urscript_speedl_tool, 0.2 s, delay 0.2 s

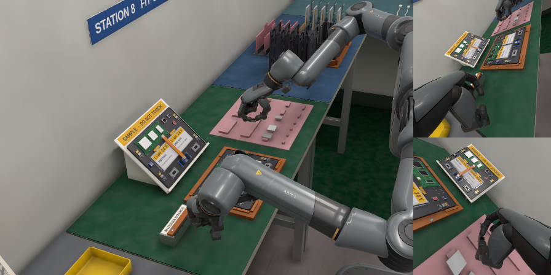R 114 813 1388, 0 100 0, -99 0 12, 2, tips 17 33 107, 25 58 109, 6 44 64, -13 42 57. L -31 793 852, 0 100 1, 42 0 -91, 9, tips 17 -28 107, 26 -64 109, 6 -44 74, -13 -40 66. Base. Camera 869, -3 53 85, 100 5 0

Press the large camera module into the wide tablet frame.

speedl(in_tool([0.262, 0.070, 0.000, -0.01, 0.04, 0.67]), a=5) # right
rq_move(254) # right
set_thumb([0.000, 0.000, 0.000]) # right
set_index([0.000, 0.000, 0.000]) # right
set_middle([0.000, 0.000, 0.000]) # right
set_ring([0.000, 0.000, 0.000]) # right
speedl(in_tool([0.000, 0.000, 0.000, 0.00, 0.00, 0.00]), a=5) # left
rq_move(229) # left
set_thumb([0.000, 0.000, 0.000]) # left
set_index([0.000, 0.000, 0.000]) # left
set_middle([0.000, 0.000, 0.000]) # left
set_ring([0.000, 0.000, 0.000]) # left
set_base([0.000, 0.000, 0.00])
